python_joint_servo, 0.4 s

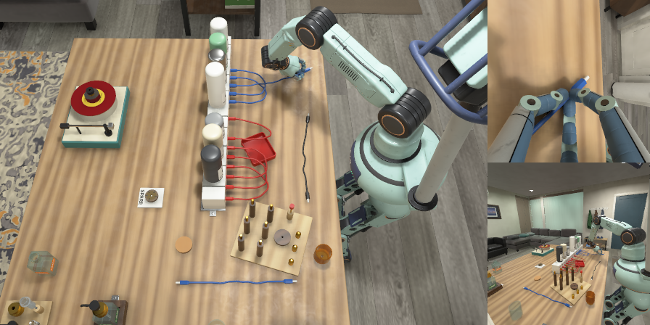R joints 44 61 86 131 -51 23, 227 -484 18, -56 -37 -74, -78 52 33, 4, tips 0 -9 147, 7 4 147, -9 7 148. Torso joints 285. Base. Camera 462 810 1469, 1 -50 -87, -100 0 0
arm.servo_j([0.764, 1.056, 1.507, 2.283, -0.889, 0.397])
arm.gripper.move(0.004)
arm.move_thumb(0.000, -0.009, 0.147)
arm.move_index(0.007, 0.004, 0.147)
arm.move_middle(-0.009, 0.007, 0.148)
torso.move(0.285)
base.move(0.000, 0.000, 0.000)

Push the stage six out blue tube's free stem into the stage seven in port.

arm.servo_j([0.767, 1.018, 1.530, 2.293, -0.899, 0.378])
arm.gripper.move(0.000)
arm.move_thumb(0.000, -0.005, 0.146)
arm.move_index(0.003, 0.002, 0.146)
arm.move_middle(-0.004, 0.003, 0.146)
